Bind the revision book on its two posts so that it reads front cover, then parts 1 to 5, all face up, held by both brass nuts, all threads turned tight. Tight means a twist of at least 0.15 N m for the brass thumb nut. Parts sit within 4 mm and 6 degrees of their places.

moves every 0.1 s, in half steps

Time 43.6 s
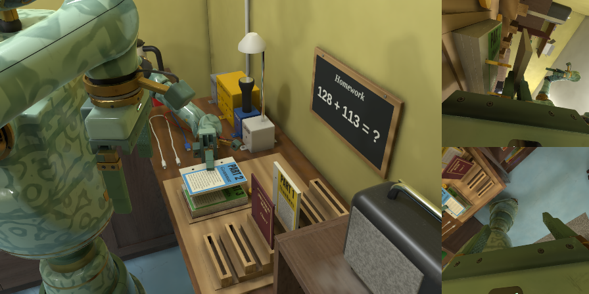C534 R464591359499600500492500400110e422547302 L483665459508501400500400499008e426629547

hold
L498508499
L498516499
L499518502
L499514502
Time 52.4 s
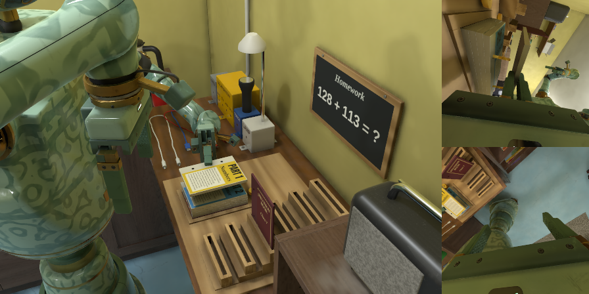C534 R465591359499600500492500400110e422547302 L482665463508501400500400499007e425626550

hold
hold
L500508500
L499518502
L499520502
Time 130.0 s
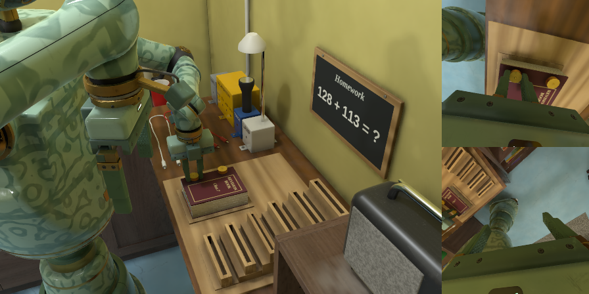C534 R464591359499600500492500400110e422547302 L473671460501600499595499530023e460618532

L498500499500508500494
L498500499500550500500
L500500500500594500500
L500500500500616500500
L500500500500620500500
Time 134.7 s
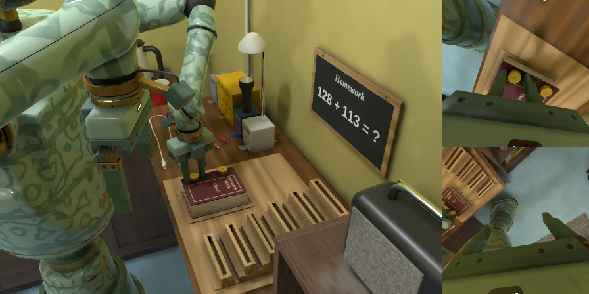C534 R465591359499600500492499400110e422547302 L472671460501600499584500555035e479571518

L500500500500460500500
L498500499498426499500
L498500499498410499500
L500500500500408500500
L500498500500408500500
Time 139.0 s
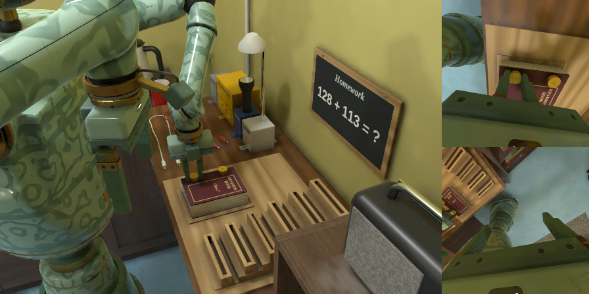C534 R464591359499600500492500400110e422547302 L472671460500600499598500522023e480568515

hold
hold
L502500501501500498512
hold
hold
L500498500500500500500
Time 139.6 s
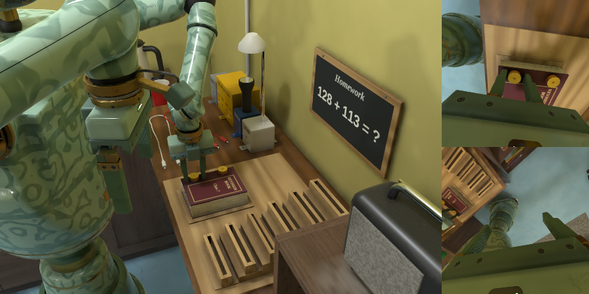C534 R465591359499600500492500400110e422547302 L473671460501600499598499522035e480568515

L500498500500480500500
L500498500500444500500e495526520
L498500499500418500500
L497500501500410500500
L497500501500430500500
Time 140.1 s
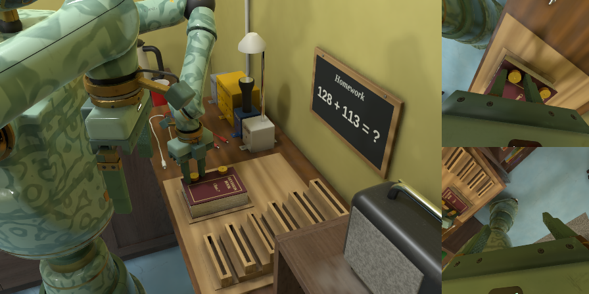C534 R465591359499600500492500400110e422547302 L473671460501600499573500568035e479574519

L498500499500466500500
hold
hold
L500500500498502499483
hold
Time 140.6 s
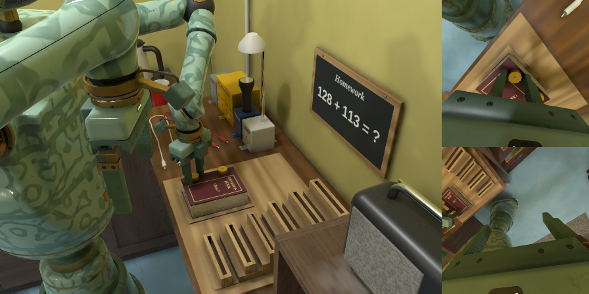C534 R465591359499600500492500400110e422547302 L473671460501600499562500578030e478575521

L499498502500500500500
L499498502
L499498502500518500500
L499498502500552500493
L499498502502558501500
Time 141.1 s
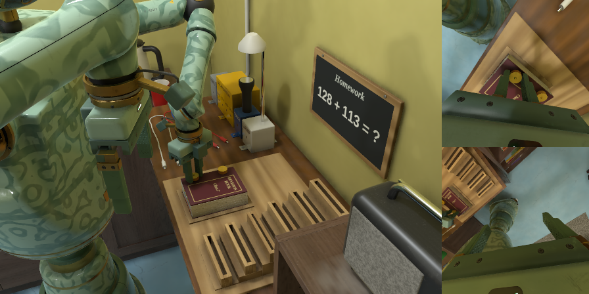C534 R464591359499600500492499400110e422547302 L472671460501600498574501567025e479574520

L501498503503534499500
L501498503501512498500
hold
hold
L501500503500502500515
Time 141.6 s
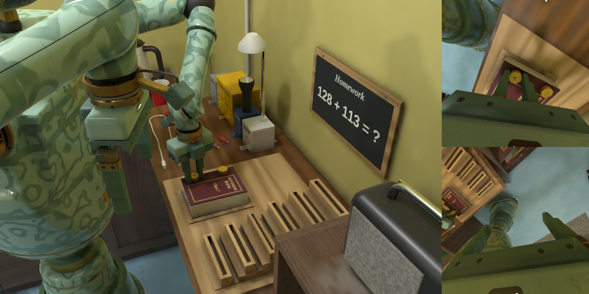C534 R464591359499600500492500400110e422547302 L472671460501600499583500556025e479572519

hold
L500498500
hold
L498484499
L499458502500498500500
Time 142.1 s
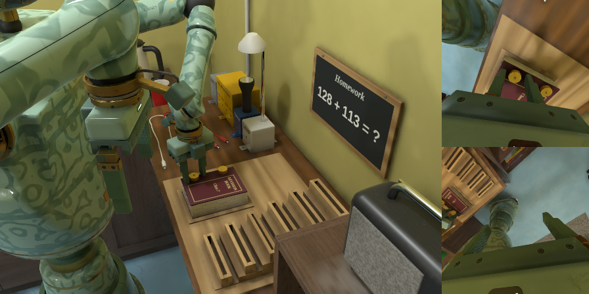C534 R465591359499600500492500400110e422547302 L472671460501600499583500555040e479571519

L500436511500486500520
L504424525500466500500
L509424535500450500500
L511432540499440502500
L511438540499438502500
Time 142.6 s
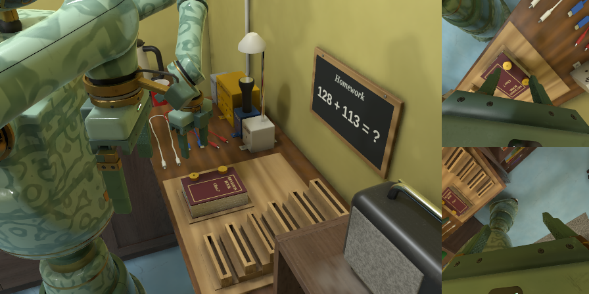C534 R464591359499600500492500400110e422547302 L475651467501600498560501580060e470560531

L511440542502438501500
L511448536502446501500
L508460526499460502500
L505476517499476502500
L502490507502490501500
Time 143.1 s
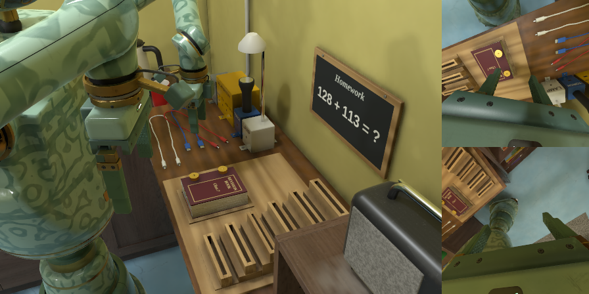C534 R464591359499600500492500400110e422547302 L477639476501600498521502598060e460557542

hold
hold
hold
hold
hold
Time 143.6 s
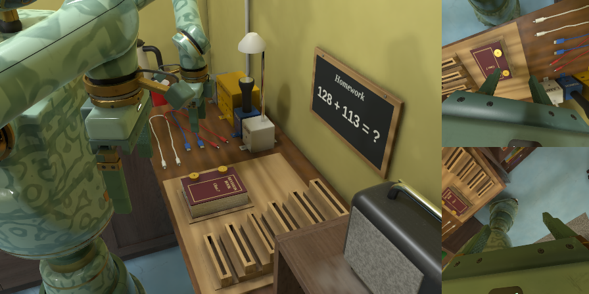C534 R464591359499600500492499400110e422547302 L478639476501600499520501598060e460557541

hold
hold
hold
hold
hold
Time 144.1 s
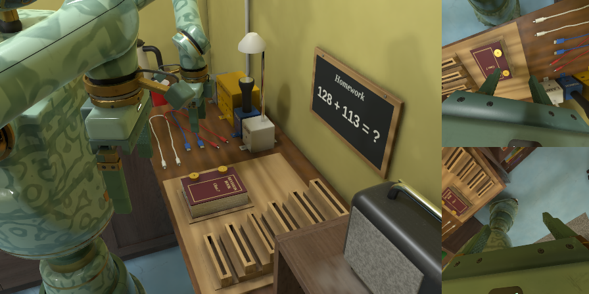C534 R464591359499600500492500400110e422547302 L478639476501600499520501598060e460557541

done
